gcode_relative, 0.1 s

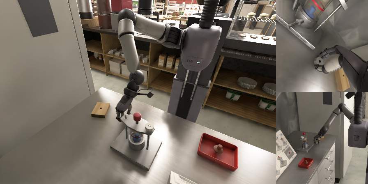R 513 -201 16, 0 0 -100, 98 -20 0, 22, tips 12 22 105, 20 56 106, 6 56 105, -8 34 54. Base. Camera 888 68 510, -71 -38 -59, -48 87 2

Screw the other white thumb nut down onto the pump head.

G91 G1 X0.6 Y0.8 Z4.8 A0.0 B0.0 C0.0 S6.9
M100 (thumb) 0.2 2.0 -0.3
M100 (index) -0.3 -1.0 -0.3
M100 (middle) -0.9 -1.2 0.0
